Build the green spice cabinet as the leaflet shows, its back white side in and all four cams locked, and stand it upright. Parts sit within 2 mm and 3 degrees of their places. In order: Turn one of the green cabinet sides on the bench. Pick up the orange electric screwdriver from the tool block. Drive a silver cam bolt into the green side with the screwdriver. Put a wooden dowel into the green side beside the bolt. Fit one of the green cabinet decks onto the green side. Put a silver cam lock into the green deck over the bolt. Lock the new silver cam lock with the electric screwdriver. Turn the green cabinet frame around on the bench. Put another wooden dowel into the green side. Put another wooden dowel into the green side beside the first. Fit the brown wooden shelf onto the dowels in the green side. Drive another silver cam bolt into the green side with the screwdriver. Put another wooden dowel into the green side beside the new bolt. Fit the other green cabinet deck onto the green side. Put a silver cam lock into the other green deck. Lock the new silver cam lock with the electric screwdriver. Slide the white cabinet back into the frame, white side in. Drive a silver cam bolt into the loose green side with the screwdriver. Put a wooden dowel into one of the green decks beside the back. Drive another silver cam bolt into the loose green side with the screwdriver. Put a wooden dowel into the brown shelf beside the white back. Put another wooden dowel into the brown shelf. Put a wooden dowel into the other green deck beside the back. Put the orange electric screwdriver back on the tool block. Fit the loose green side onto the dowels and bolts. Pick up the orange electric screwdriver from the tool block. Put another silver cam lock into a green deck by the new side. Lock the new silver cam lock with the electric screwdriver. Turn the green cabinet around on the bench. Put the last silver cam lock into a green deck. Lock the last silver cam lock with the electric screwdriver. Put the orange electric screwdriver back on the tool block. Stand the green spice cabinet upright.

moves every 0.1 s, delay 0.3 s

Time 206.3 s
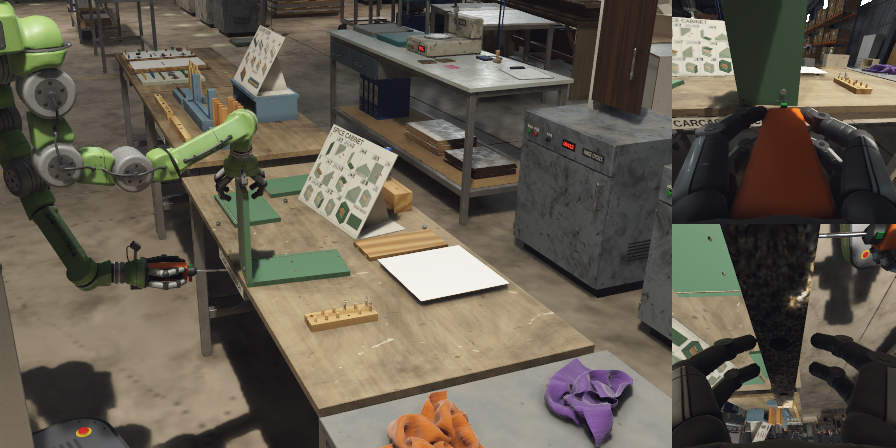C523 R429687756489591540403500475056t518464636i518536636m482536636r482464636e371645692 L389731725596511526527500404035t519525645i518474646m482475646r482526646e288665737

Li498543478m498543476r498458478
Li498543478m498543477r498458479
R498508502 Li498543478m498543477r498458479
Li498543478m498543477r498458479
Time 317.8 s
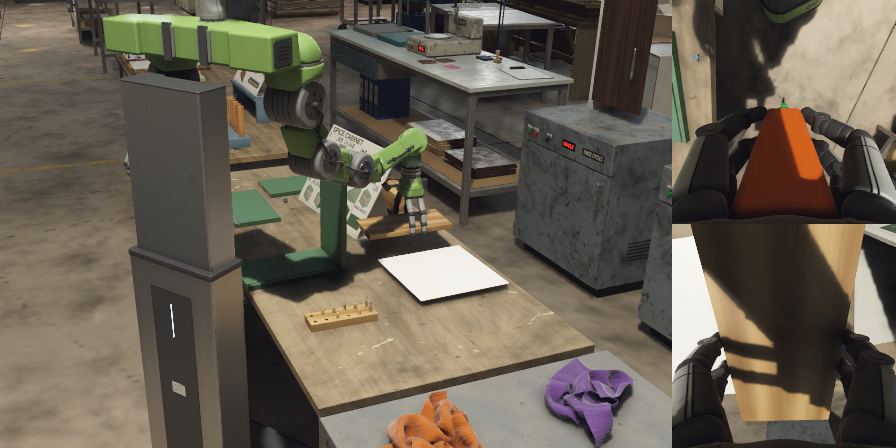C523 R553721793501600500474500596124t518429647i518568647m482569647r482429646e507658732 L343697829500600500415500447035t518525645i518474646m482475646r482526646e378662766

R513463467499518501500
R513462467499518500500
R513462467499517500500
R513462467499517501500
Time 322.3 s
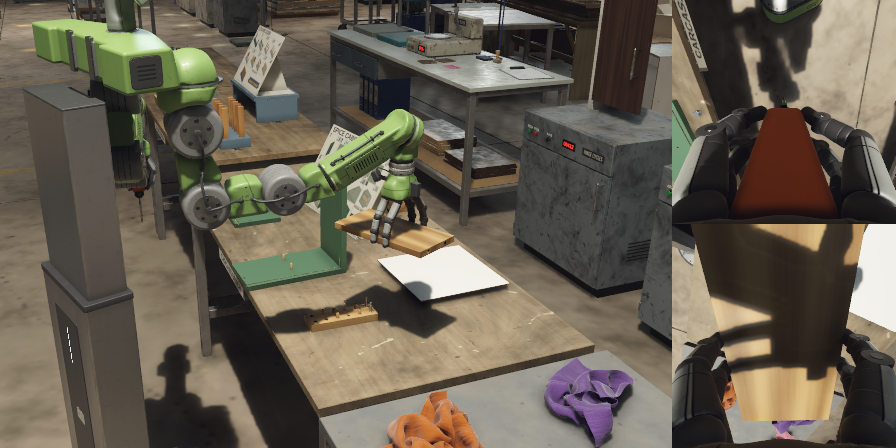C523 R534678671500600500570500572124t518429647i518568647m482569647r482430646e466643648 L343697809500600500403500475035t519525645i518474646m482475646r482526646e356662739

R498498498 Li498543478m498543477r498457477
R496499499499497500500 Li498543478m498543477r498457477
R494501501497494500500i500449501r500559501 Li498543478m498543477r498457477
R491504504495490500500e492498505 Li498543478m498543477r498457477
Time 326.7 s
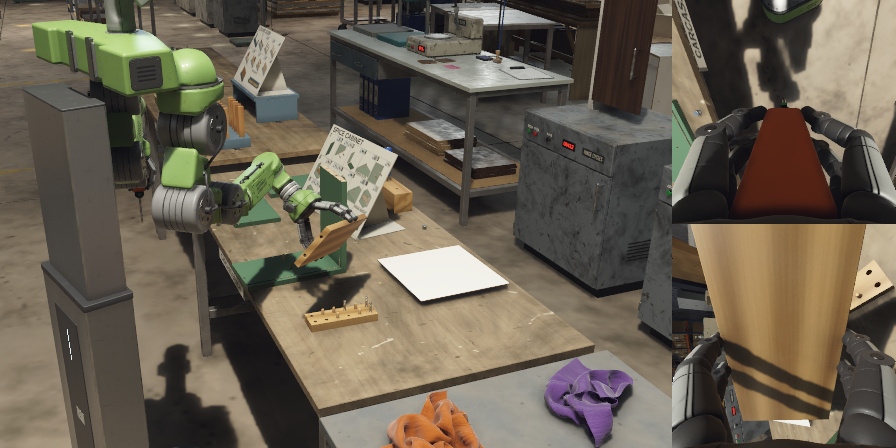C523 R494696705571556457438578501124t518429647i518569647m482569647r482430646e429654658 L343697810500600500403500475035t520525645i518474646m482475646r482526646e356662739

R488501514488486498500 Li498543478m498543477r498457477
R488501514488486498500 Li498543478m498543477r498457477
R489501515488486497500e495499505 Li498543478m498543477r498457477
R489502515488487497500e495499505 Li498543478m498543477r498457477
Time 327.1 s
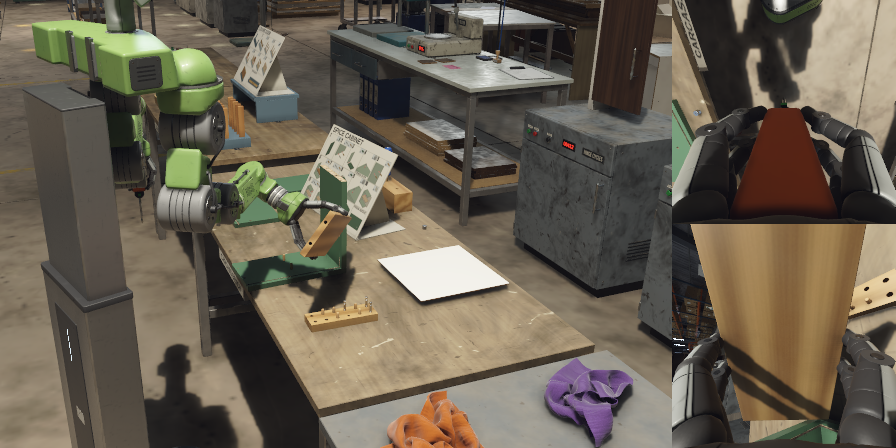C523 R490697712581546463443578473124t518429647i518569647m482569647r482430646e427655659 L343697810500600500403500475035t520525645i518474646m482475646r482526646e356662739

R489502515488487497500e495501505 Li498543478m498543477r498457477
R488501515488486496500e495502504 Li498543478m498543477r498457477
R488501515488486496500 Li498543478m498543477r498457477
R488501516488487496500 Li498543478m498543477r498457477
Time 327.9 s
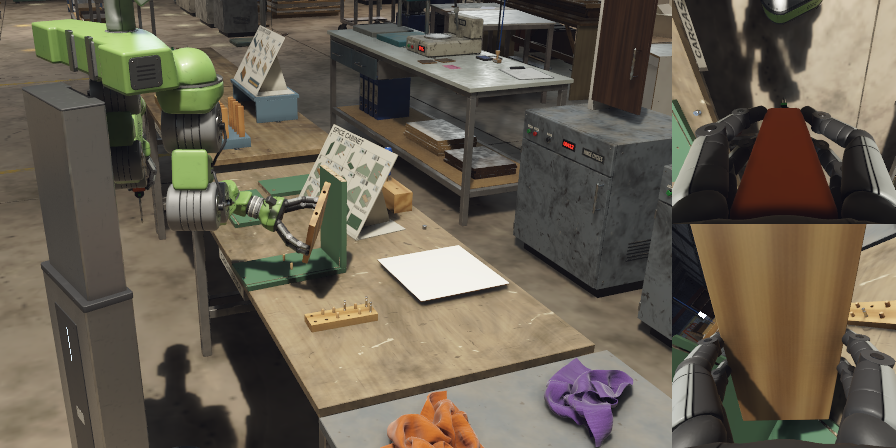C523 R480698728595527486472562427124t518429647i518569647m482569647r482430646e422656663 L343697810500600500403500475035t520525645i518474646m482475646r482526646e356662739

R487501515488487494500 Li498543478m498543477r498457477
R487501515488488494500 Li498543478m498543477r498457477
R487502515488488493500t501533505r500561500 Li498543478m498543477r498457477
R487501516488488493500 Li498543478m498543477r498457477
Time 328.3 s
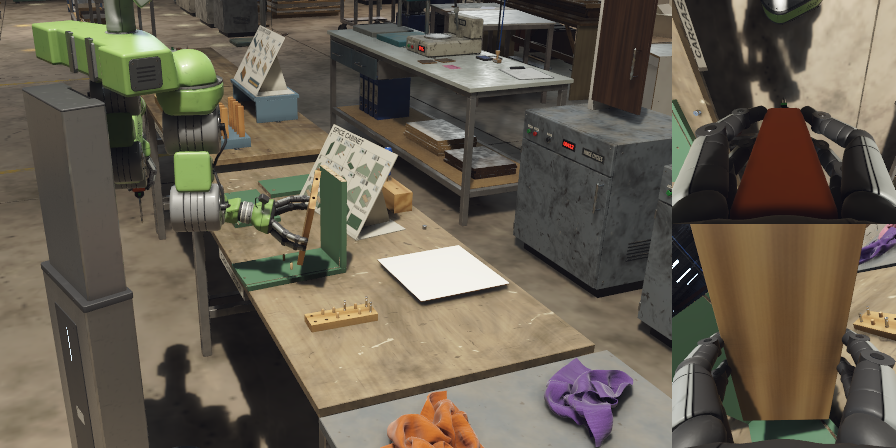C523 R475699736598517500492548413124t518429647i518569647m482569647r482430646e420659665 L343697810500600500403500475035t520525645i518474646m482475646r482526646e356662739

R486501516488488492500 Li498543478m498543477r498457477
R486501516488488492500 Li498543478m498543477r498457477
R486502515488488492500t500533504i500447500m500445500 Li498543478m498543477r498457477
R486501514489488492500 Li498543478m498543477r498457477
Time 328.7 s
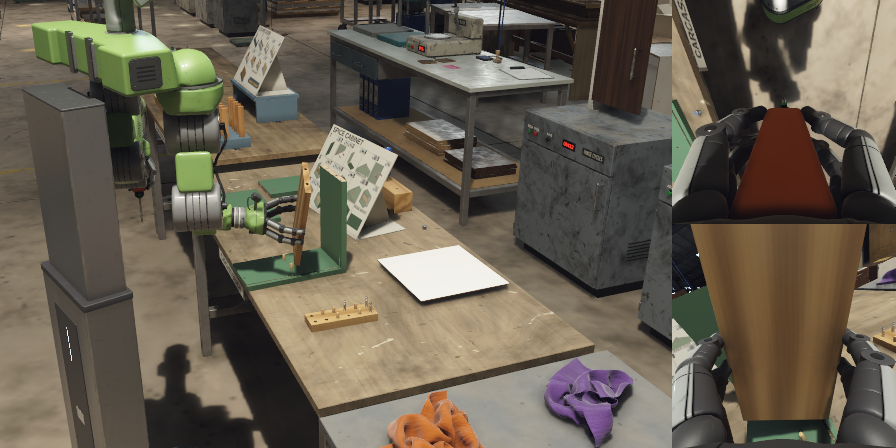C523 R469700744598509516513531406124t519429647i518569647m482569647r482430646e418660666 L343697810500600500403500475035t520525645i518474646m482475646r482526646e356662739

R487501514489489493500 Li498543478m498543477r498457477
R490500511491491494500 Li498543478m498543477r498457477
R493499507494493496500 Li498543478m498543477r498457477
R496500502497496498500 Li498543478m498543477r498457477
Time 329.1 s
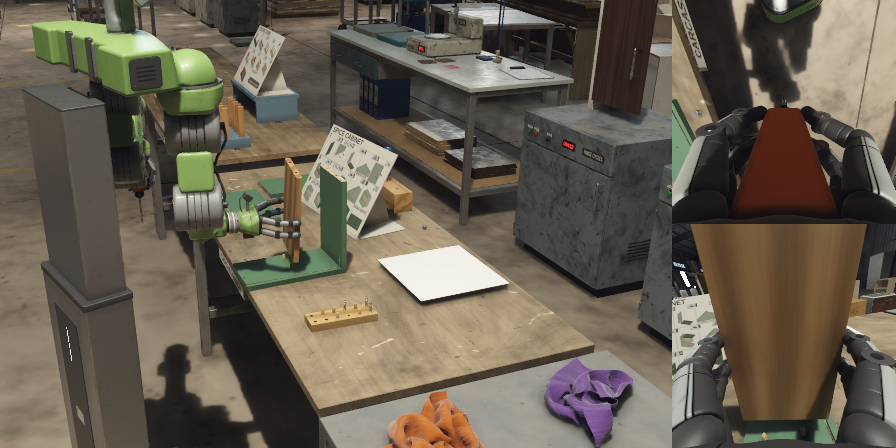C523 R463701752595501532532510406124t518429647i518569647m482569647r482430646e416661666 L343697810500600500403500475035t520525645i518474646m482475646r482526646e356662739

Rm500446501 Li498543478m498543477r498457477
Re500508498 Li498543478m498543477r498457477
Re500508498 Li498543478m498543477r498457477
Li498543478m498543477r498457477
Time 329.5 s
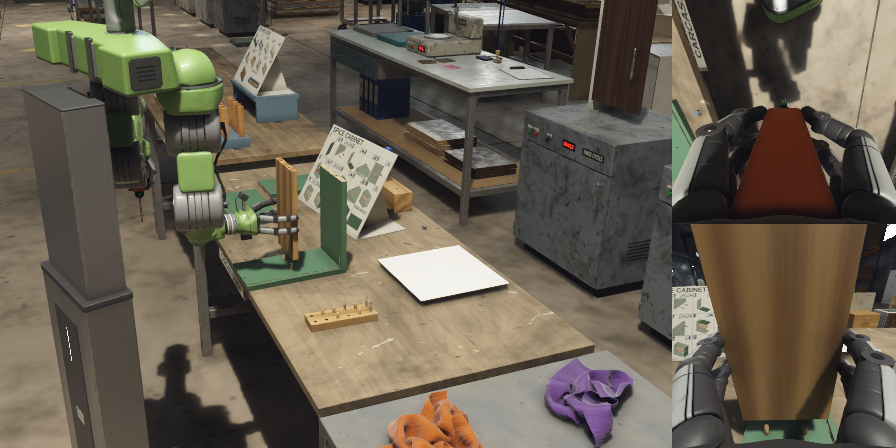C523 R460702756591499540540500409124t518429647i518569647m482569647r482430646e416661666 L343697810500600500403500475035t520525645i518474646m482475646r482526646e356662739

R500498499 Li498543478m498543477r498457477
Li498543478m498543477r498457477
Li498543478m498543477r498457477
Li498543478m498543477r498457477
Li498543478m498543477r498457477
Li498543478m498543477r498457477
Li498543478m498543477r498457477
Li498543478m498543477r498457477
R500501498 Li498543478m498543477r498457477
R500506497 Li498543478m498543477r498457477
R499510496 Li498543478m498543477r498457477
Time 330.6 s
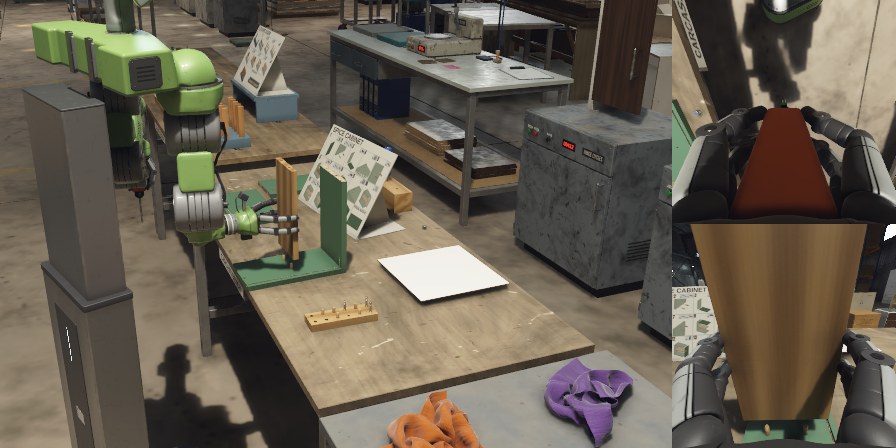C523 R460702756591499540540501409124t518429647i518569647m482569647r482430646e416663665 L343697810500600500403500475035t520525645i518474646m482475646r482526646e356662739

R499511496 Li498543478m498543477r498457477
R499508497 Li498543478m498543477r498457477
Re501510494 Li498543478m498543477r498457477
Re502509493 Li498543478m498543477r498457477
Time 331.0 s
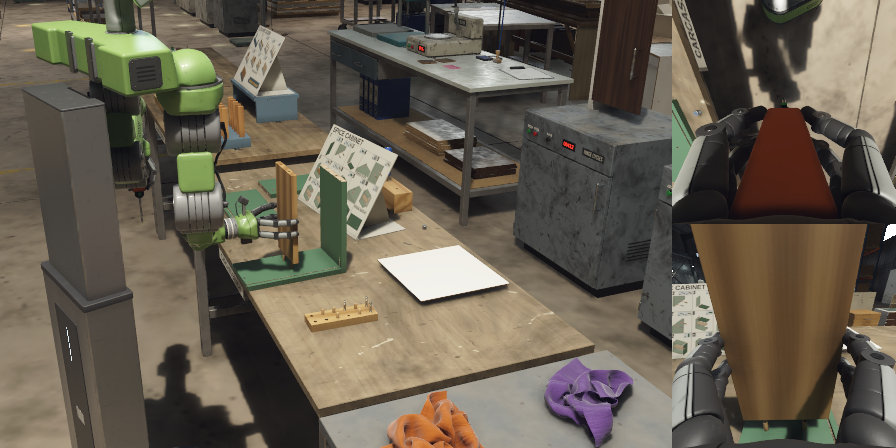C523 R460705755591499540540501409124t518429647i518569647m482569647r482430646e416664666 L343697810500600500403500475035t520525645i518474646m482475646r482526646e356662739

Li498543478m498543477r498457477
Li498543478m498543477r498457477
Li498543478m498543477r498457477
R500499498 Li498543478m498543477r498457477
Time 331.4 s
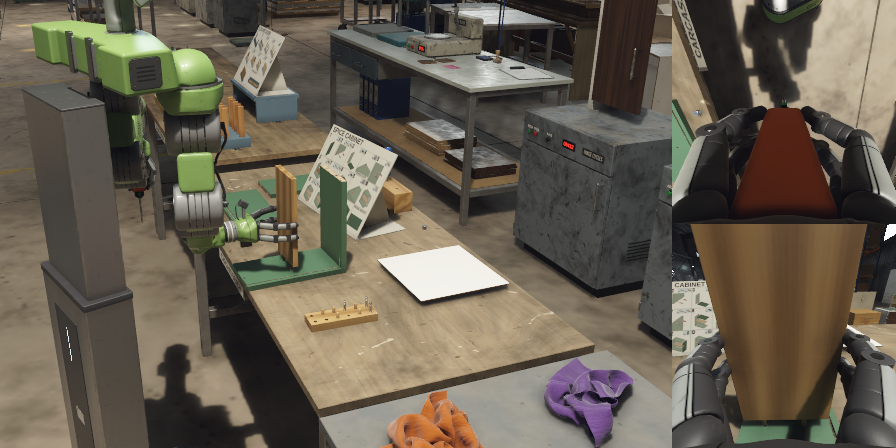C523 R460707755591499540540501409124t518429647i518569647m482569647r482430646e416666666 L343697810500600500403500475035t520525645i518474646m482475646r482526646e356662739

Li498543478m498543477r498457477
Li498543478m498543477r498457477
Li498543478m498543477r498457477
Li498543478m498543477r498457477
Li498543478m498543477r498457477
Li498543478m498543477r498457477
Li498543478m498543477r498457477
R500500499 Li498543478m498543477r498457477
R500501499 Li498543478m498543477r498457477
R500501498 Li498543478m498543477r498457477
R500501498 Li498543478m498543477r498457477
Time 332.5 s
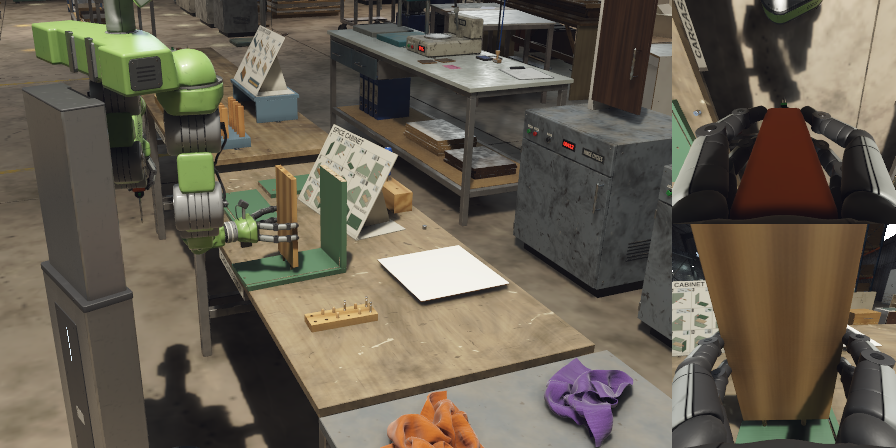C523 R460707755591499540540501409124t518429647i518569647m482569647r482430646e416666665 L343697810500600500403500475035t520525645i518474646m482475646r482526646e356662739

R500502498 Li498543478m498543477r498457477
Li498543478m498543477r498457477
R500501498 Li498543478m498543477r498457477
Li498543478m498543477r498457477
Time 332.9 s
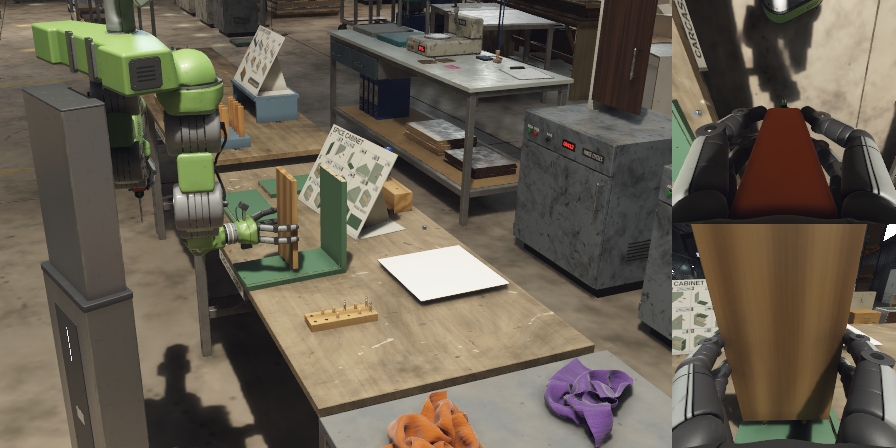C523 R460708755591499540540501409124t518429647i518569647m482569647r482430646e416667666 L343697810500600500403500475035t520525645i518474646m482475646r482526646e356662739

Li498543478m498543477r498457477
Li498543478m498543477r498457477
Li498543478m498543477r498457477
Li498543478m498543477r498457477
R500501498 Li498543478m498543477r498457477
R500503498500500500500 Li498543478m498543477r498457477
R500504498 Li498543478m498543477r498457477
R500504498 Li498543478m498543477r498457477
R501504498t500532505i500448501m500446501r500560500 Li498543478m499543477r498457477
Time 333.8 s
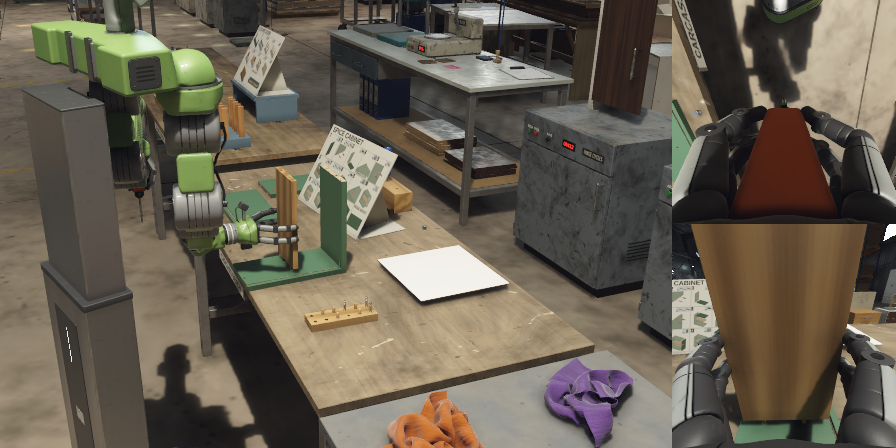C523 R460708755591499540540501409124t518429647i518569647m482569647r482430646e416667666 L343697809500600500403500475035t520525645i518474646m482475646r482526646e356662739

R501504498 Li498543478m499543477r498457477
Li498543478m499543477r499457477
Li498543478m499543477r499457477
Li499543478m499543477r499457477
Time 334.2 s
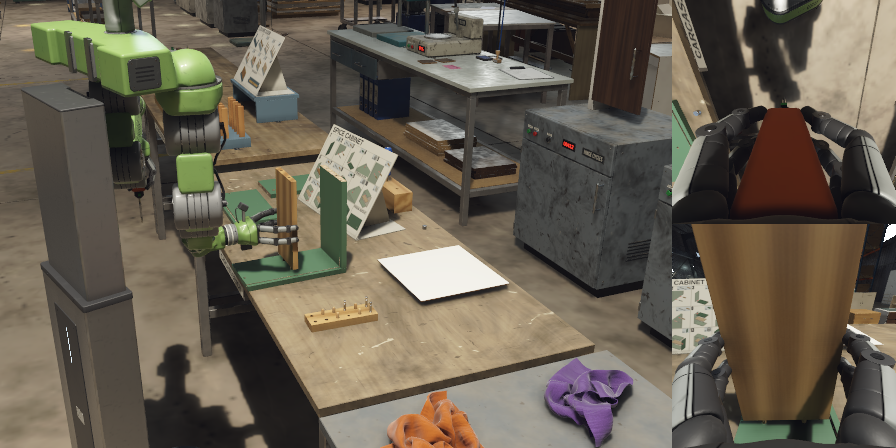C523 R460709755591499540540500409124t519429647i518569647m482569647r482430646e416667667 L342697809500600500403500475035t520525645i518474646m482475646r482526646e356662739

Rt500532504i500446500m500445500r500561499 Li499543478m499543477r499457477
Li499543478m499543477r499457477
Li499543478m499543477r499457477
R500502498t500531505i500449501m500447501r500559500 Li499543478m499543477r499457477
Rt500515503i500475504m500475504r500528505 Li499543478m499543477r499457477
R501502498t500499500i500500501m500500501r500500501 Li499543478m499543477r499457477
Ri500501500m500501500r500499500 Li499543478m499543477r499457477
Rt500498500i500501500m500501500r500499500 Li499543478m499543477r499457477
Rt500499501i500501501m500501501r500499501 Li499543478m499543477r499457477
Rt500498500i500502500m500502500r500498500 Li499543478m499543477r499457477
Rt500492496i500508497m500508497r500492497 Li499543478m499543477r499457477
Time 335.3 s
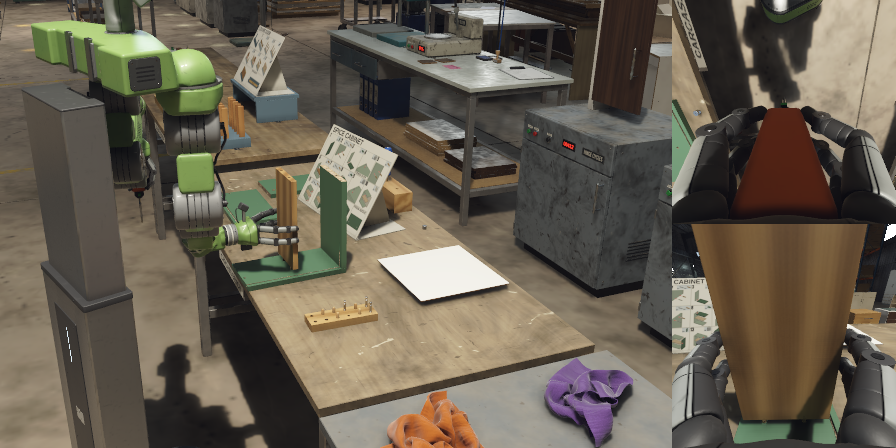C523 R460709755591499540540500409126t519427646i518572646m482572646r482427646e416667667 L343697810500600500403500475035t520525645i518474646m482475646r482526646e356662739

Rt500486492i500511494m500511494r500489494 Li499543478m499543477r499457477
Rt500491494i500510494r500491494 Li499543478m499543477r499457477
Rt500497497m500506496 Li499543478m499543477r499457477
Li499543478m499543477r499457477
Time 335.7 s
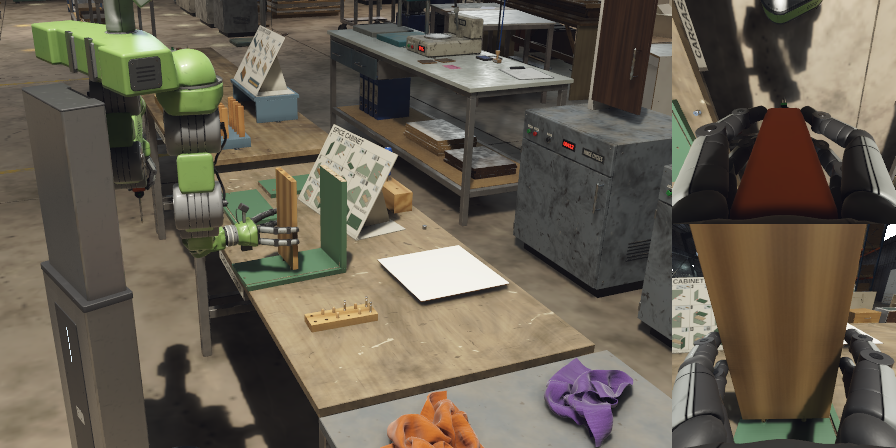C523 R460710755591499540540500409126t519421644i518577645m482577645r482422645e416667667 L343697810500600500403500475035t520525645i518474646m482475646r482526646e356662739

Li499543478m499543477r499457477
Li499543478m499543477r499457477
Li499543478m499543477r499457477
R496499497 Li499543478m499543477r499457477
R490499494 Li499543478m499543477r499457477
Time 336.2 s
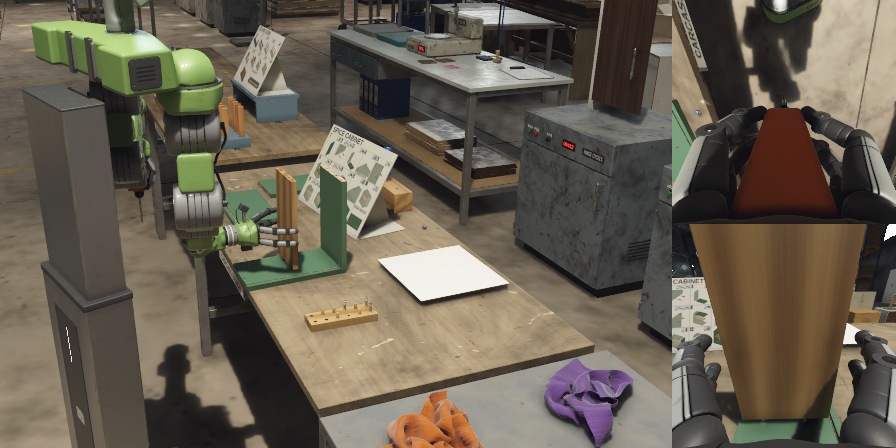C523 R460710755591499540540500409126t519415640i518584640m482585640r482415640e416667667 L343697810500600500403500475035t520525645i518474646m482475646r482526646e356662739

R481499490 Li499543478m499543477r499457477
R472500486 Li499543478m499543477r499457477
R472500486 Li499543478m499543477r499457477
R480499489 Li499543478m499543477r499457477
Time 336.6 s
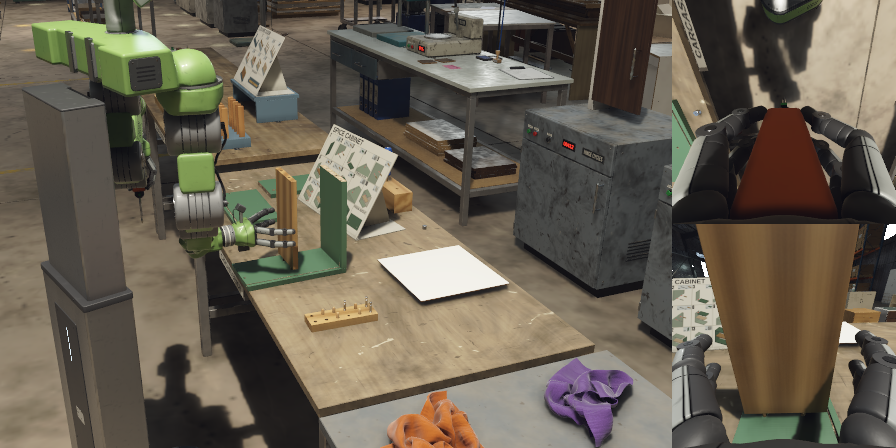C523 R457710754591499540540501409126t519415640i518585640m482585640r482415640e415667666 L343697810500600500403500475035t520525645i518474646m482475646r482526646e356662739

R489499494 Li499543478m499543477r499457477
Li499543478m499543477r499457477
hold
hold
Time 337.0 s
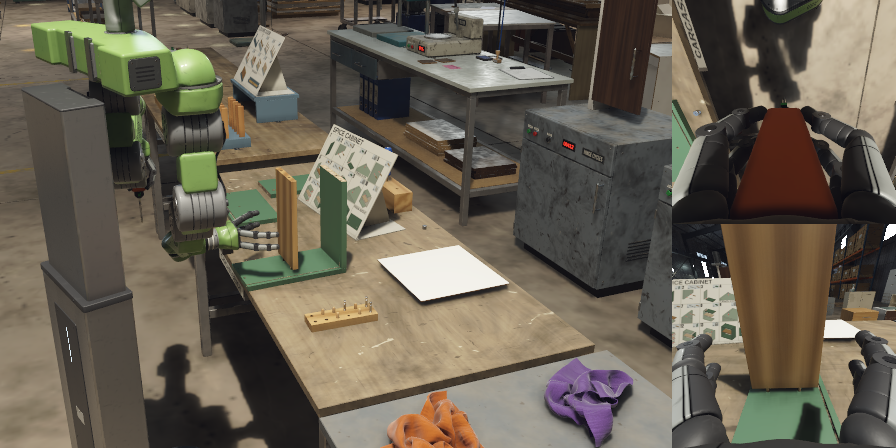C523 R447710749591499541541500409126t519415640i518585640m482585640r482415640e412667663 L342697809500600500403500475035t520525645i518474646m482475646r482526646e356662739

hold
R500497498e500498500 L500495498e500495500
R499490498e500491499 L500488498e500488500
R500482498e500485498 L500480498e500482501
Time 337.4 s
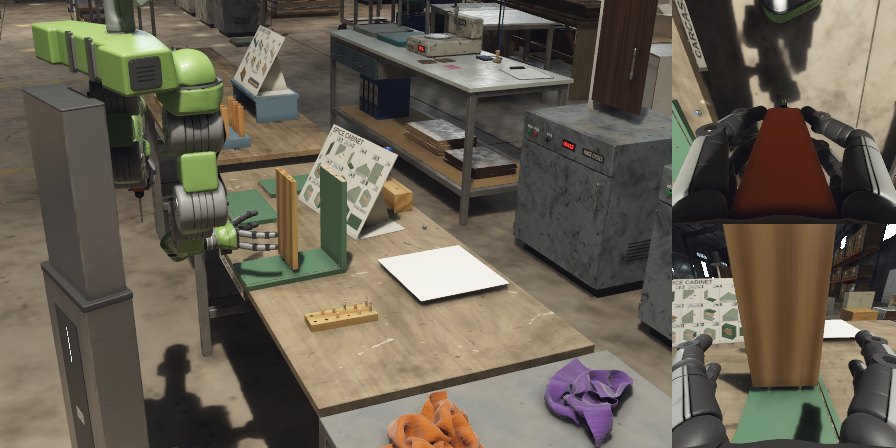C523 R446710749591499540540500409126t519415640i518585640m482585640r482415640e411667664 L343697810500600500403500475035t520525645i518474646m482475646r482526646e356662739

R500477498e501481498 L500476498e500478502
R500476498e500479499 L500475498e500477501
R500479499e499478502 L500479499e500480501
R500487499e498482504 L499486499e500486501
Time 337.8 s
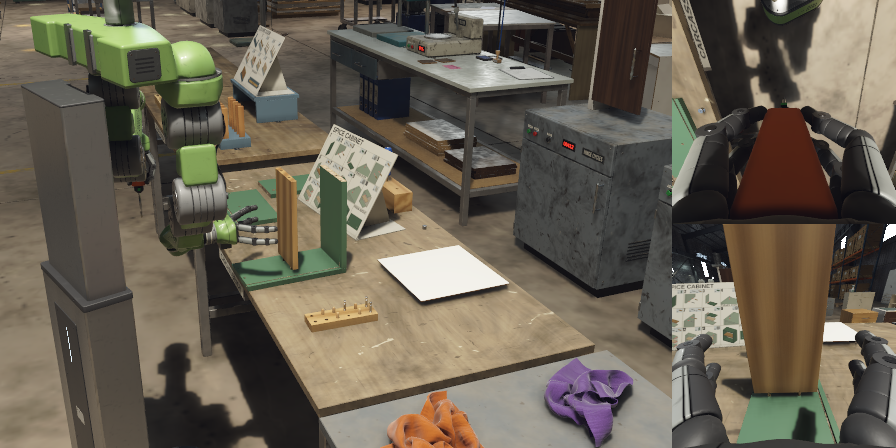C523 R446704749591499540540501409126t519415640i518585640m482585640r482415640e412664663 L343692810500600500403500475035t520525645i518474646m482475646r482526646e356658739

Re499490503
hold
hold
hold
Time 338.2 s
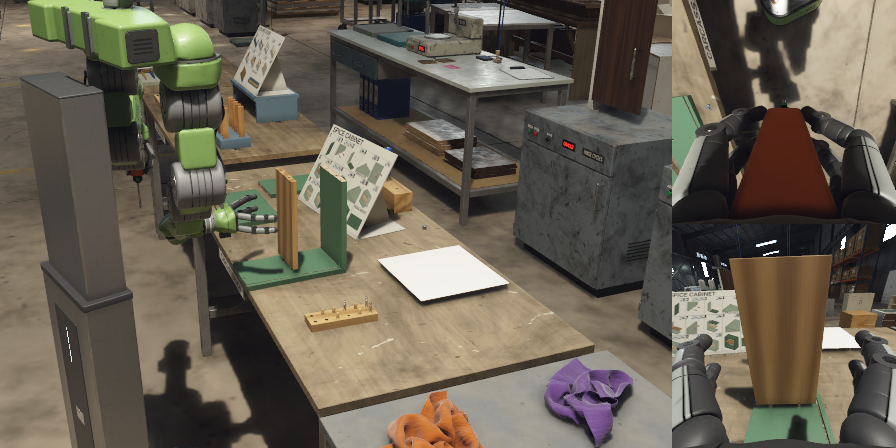C523 R446697749591499540540501409126t519415640i518585640m482585640r482415640e411655663 L343684810500600500403500475035t520525645i518474646m482475646r482526646e356649739

R502497501501502503500t500502502i500499501m500498501r500501501
R503494505502504506500t500508505i500493504m500493504r500506504
R505490512504508511500t500513506i500488506m500488506r500511506
R508487517506512515500t500512505i500488506r500512506
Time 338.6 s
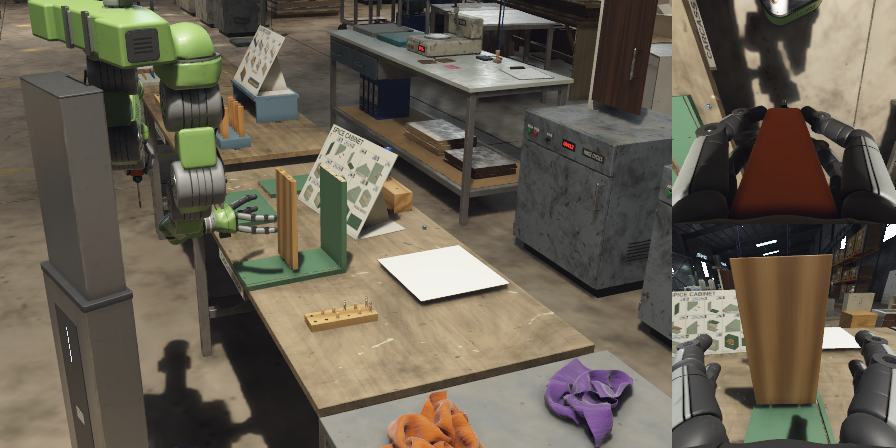C523 R447697749592500540540501408126t519415640i518585640m482585640r482415640e411654663 L343685810500600500403500475035t520525645i518474646m482475646r482526646e356649739

R509486518507513517500i500490503m500490503r500511503
R508486517506512517500i500491502m500491502r500509502
R508486514506512517500t500503500i500488500m500488501r500511501
R508486512506512516500t500504500i500488500m500487500r500513500
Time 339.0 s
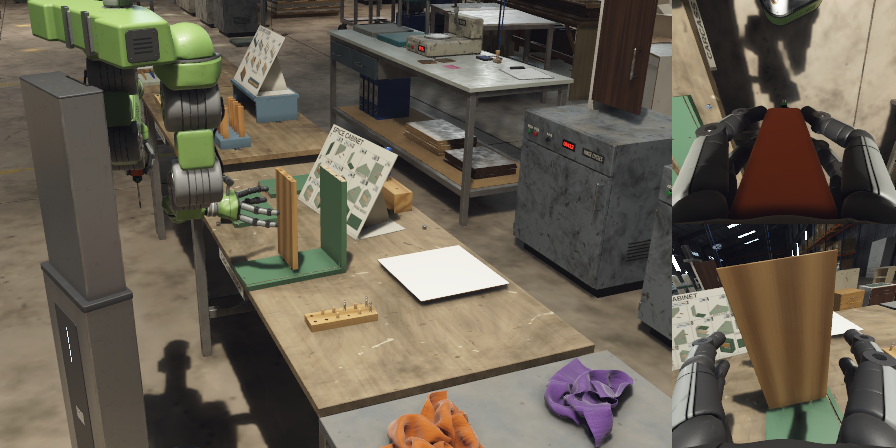C523 R450693755595514527526514404126t519428646i518574646m482574646r482426646e411651670 L342685810500600500403500475035t520525645i518474646m482475646r482526646e356649739

R509486511506512516500t500507500i500489500m500489500r500512500
R508486511506512516500t500510500i500496500m500496500r500504500
R507486510507512516500t500509500i500497500m500497500r500503500
R507487508507511516500t500507500i500500499m500499500r500501500
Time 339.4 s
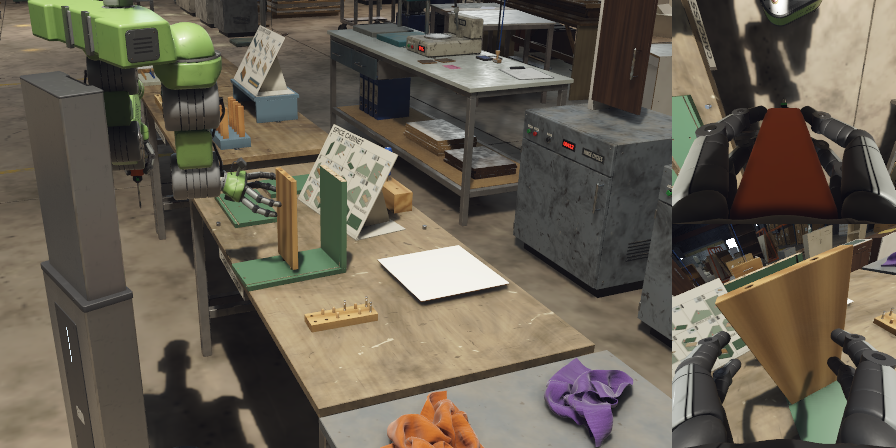C523 R453688761593536512503526403111t519433647i518559647m482559647r482440647e411644680 L343685810500600500403500475035t520525645i518474646m482475646r482526646e356649739

R507486505506511516500t500504501i500486500m500485500r500516500
R507485503506512517500t500498500i500499500m500499500r500502500
R507485501507513517500t500501499i500497500m500497500r500503500
R507486500507513518500i500505500m500506500r500494500
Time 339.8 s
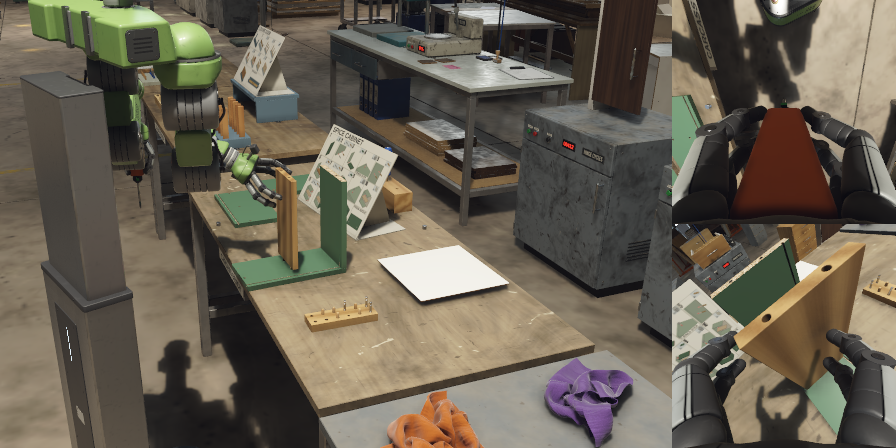C523 R456684766582557501478533408096t519444647i518555647m482556647r482444647e414636689 L342685810500600500403500475035t520525645i518474646m482475646r482526646e356649739

R506486497507513518500
R506485495507514518500t500501500i500503500
R505485492507514519500
R505484490507514520500
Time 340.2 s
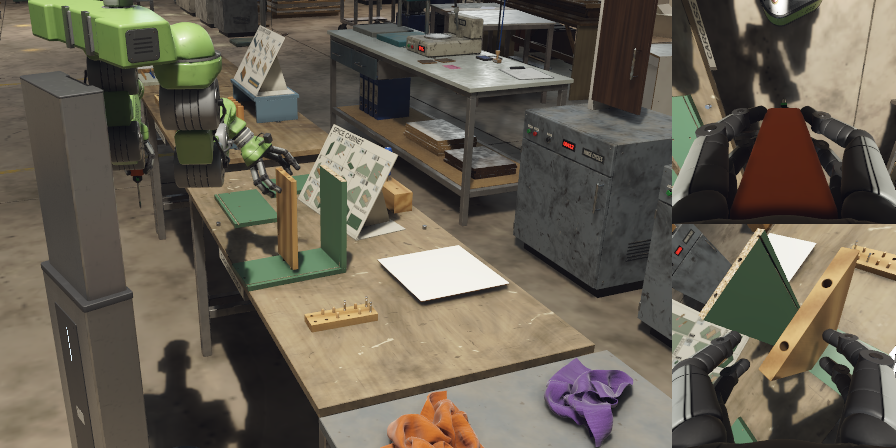C523 R459678767564577493452533419092t519445646i518552647m482552647r482448647e420630693 L343685810500600500403500475035t520525645i518474646m482475646r482526646e356649739

R505484487507515520500
R505483485508516521500
R505484483508516521500
R504485483507515520500
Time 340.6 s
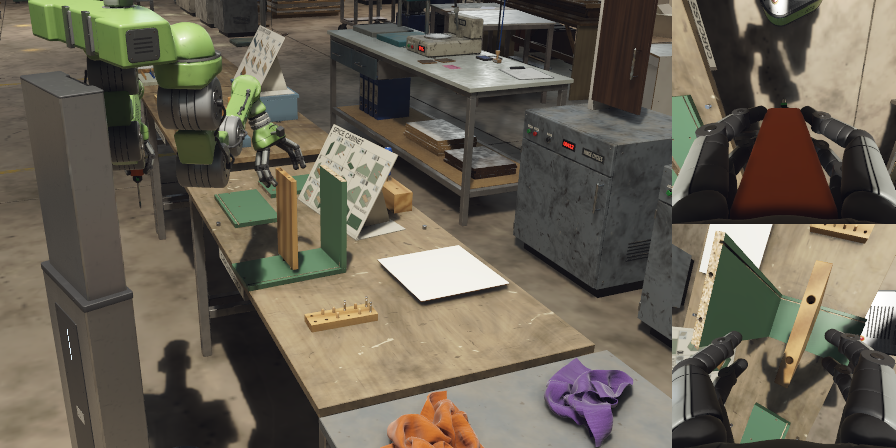C523 R460672764537592492428523435093t519445647i518554647m482554647r482446647e428625693 L342685810500600500403500475035t520525645i518474646m482475646r482526646e356649739

R503489486505512516500
R502493490503507510500
R500497495501503505500
hold
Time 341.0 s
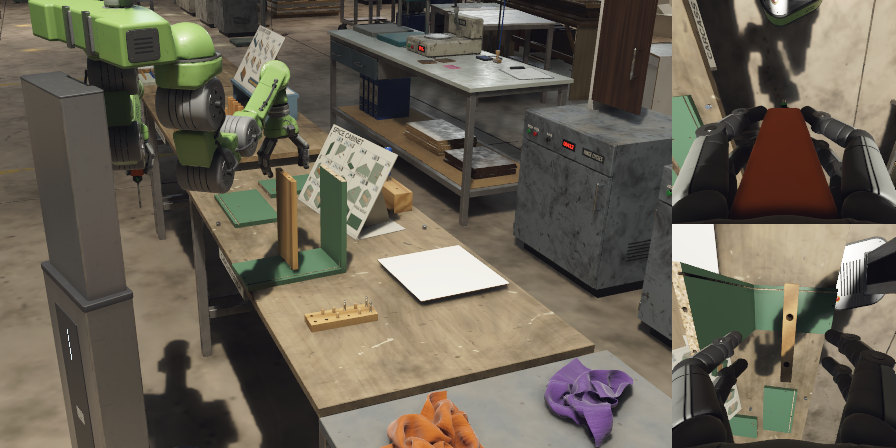C523 R461666758507600498411505456093t519445647i518554647m482554647r482446647e436623687 L343684810500600500403500475035t520525645i518474646m482475646r482526646e356649739

R500499498
hold
hold
hold
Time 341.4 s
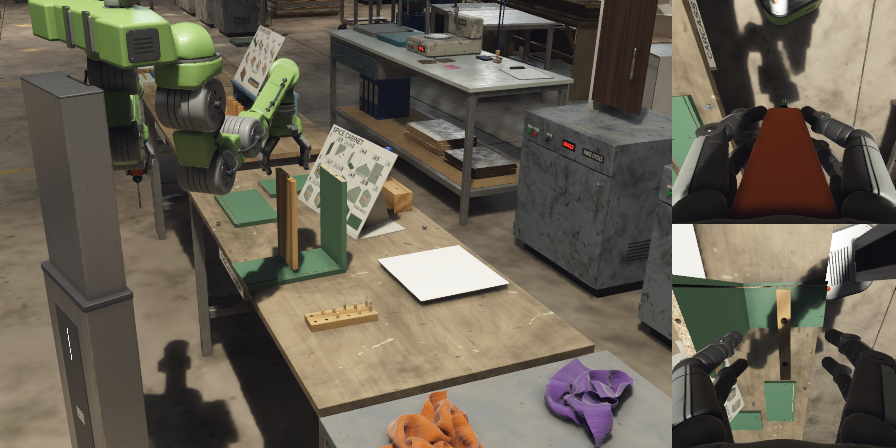C523 R461665756500600500408500460093t519445647i518554647m482554647r482446647e439623686 L342685810500600500403500475035t520525645i518474646m482475646r482526646e356649739

hold
hold
hold
R499505498
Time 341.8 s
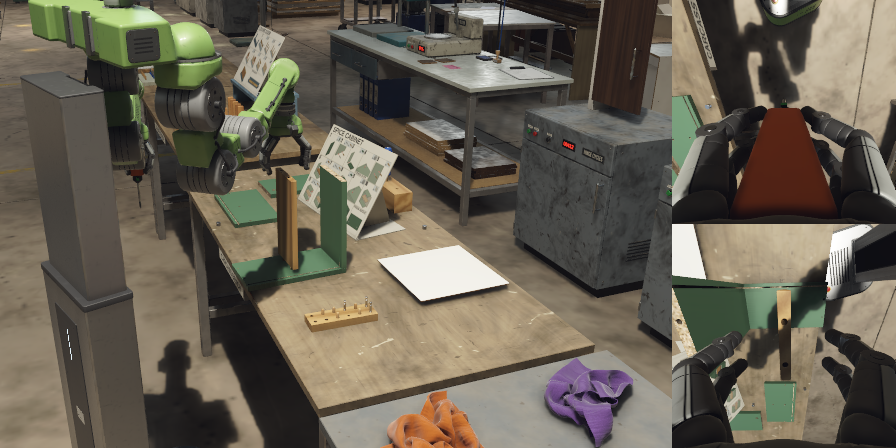C523 R461665756500600500408500460093t519445647i518554647m482554647r482446647e439623685 L343684810500600500403500475035t520525645i518474646m482475646r482526646e356649739

R499512498501500499500
R499520497
R499527497
R499534497
R499536498e499517496
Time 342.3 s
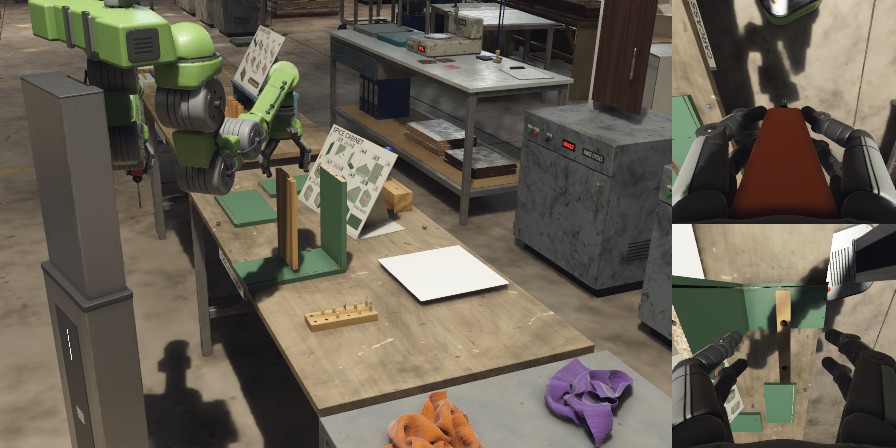C523 R461668756500600500409500460093t519445647i518554647m482554647r482446647e439625685 L342685810500600500403500475035t520525645i518474646m482475646r482526646e356649739

R500533498e499515497 Le500498501
R500529498
R500520498 L500498498
R500511498
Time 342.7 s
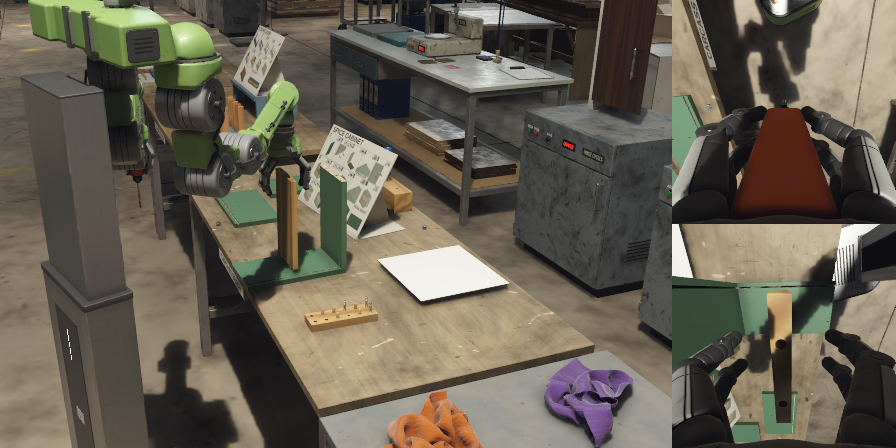C523 R461682756501600500409501460093t519445647i518554647m482554647r482446647e438634683 L343684810500600500403500475035t520525645i518474646m482475646r482526646e356649739

R500505498
hold
hold
hold
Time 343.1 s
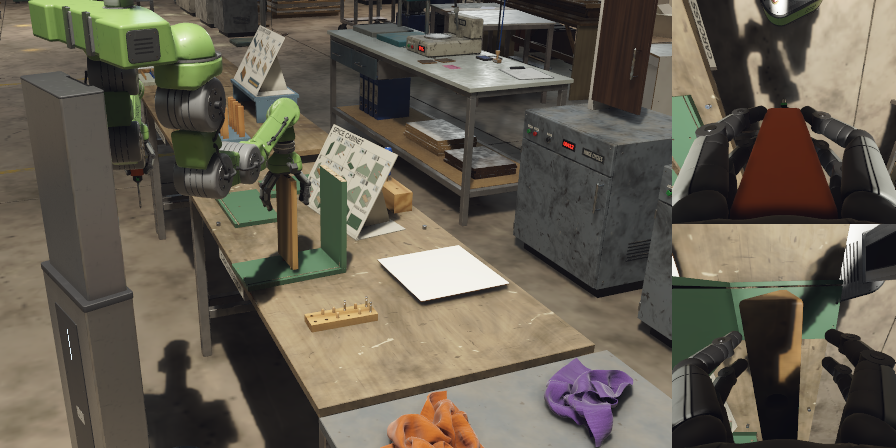C523 R461691756501600500409501460093t519445647i518554647m482554647r482446647e438639682 L343684810500600500403500475035t520525645i518474646m482475646r482526646e356649738

R500500499
R500503499
R500506498
R500506498
R500507498
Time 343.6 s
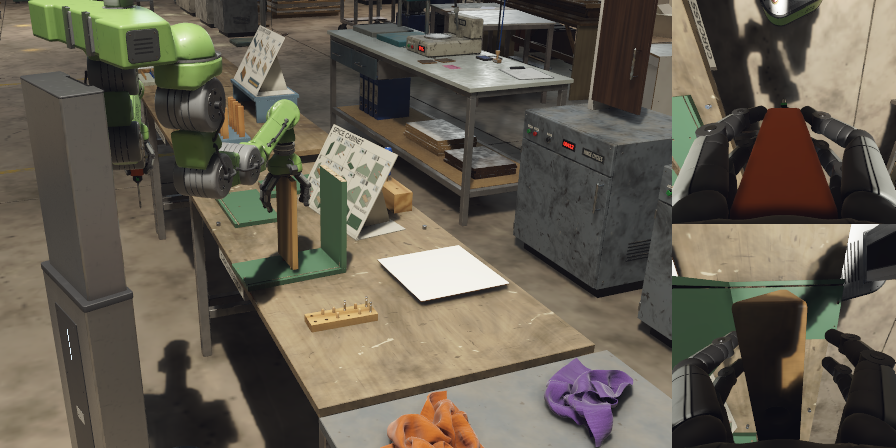C523 R461692756501600500409501460093t519445647i518554647m482554647r482446647e438639682 L343685810500600500403500475035t520525645i518474646m482475646r482526646e356649738

R499509498
R499512497
R500514497
R500516497
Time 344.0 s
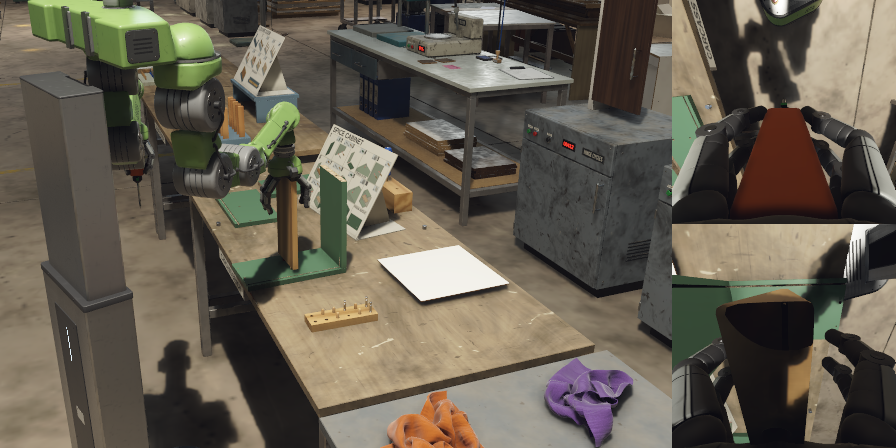C523 R461694756501600501408501460093t519445647i518554647m482554647r482446647e438640682 L342684809500600500403500475035t520525645i518474646m482475646r482526646e356649738

R500518496
R500520495
R499521495
R499522496
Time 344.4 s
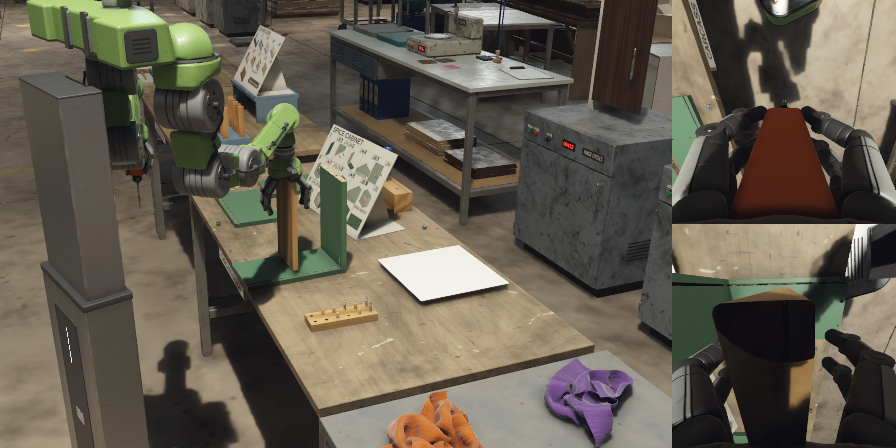C523 R461695757501600502409502460093t519445647i518554647m482554647r482446647e438640683 L342684809500600500403500475035t520525645i518474646m482475646r482526646e356649739

R500523495
R500523495
R499524495
hold
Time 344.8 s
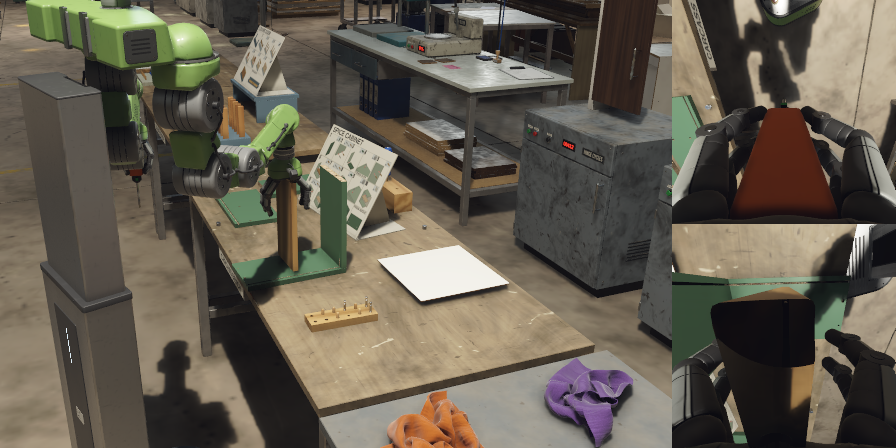C523 R461695757502600502408502460093t519445647i518554647m482554647r482446647e438641683 L342684809500600500403500475035t520525645i518474646m482475646r482526646e356649739

hold
hold
R500524495
R500525495
hold
hold
hold
R499526494
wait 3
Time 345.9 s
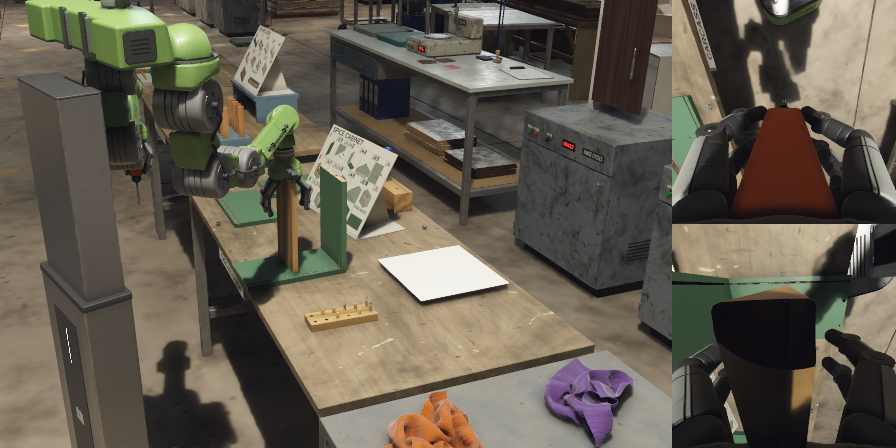C523 R461696757502600503409503460093t519445647i518554647m482554647r482446647e438641683 L342684809500600500403500475035t520525645i518474646m482475646r482526646e356649739

hold
hold
hold
R500526495
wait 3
R498526496
R497526500
hold
R500526494
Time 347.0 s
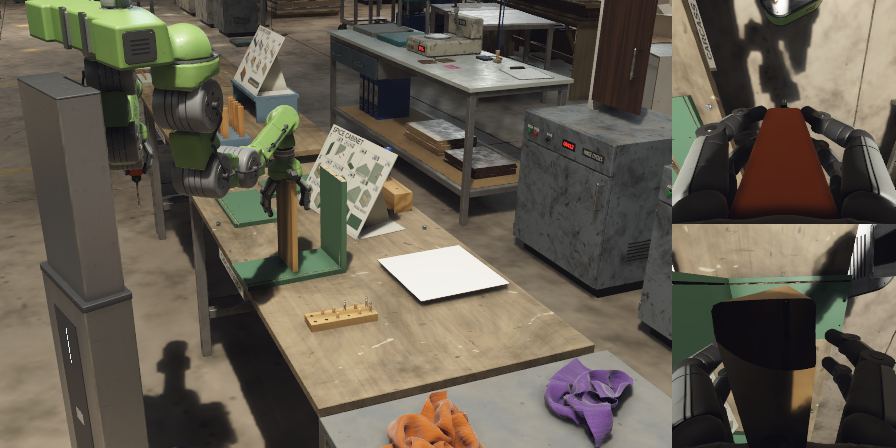C523 R461696757502600503408503460093t519445647i518554647m482554647r482446647e438641683 L342684809500600500403500475035t520525645i518474646m482475646r482526646e356649739

R502526489
R503525487
hold
R499526495
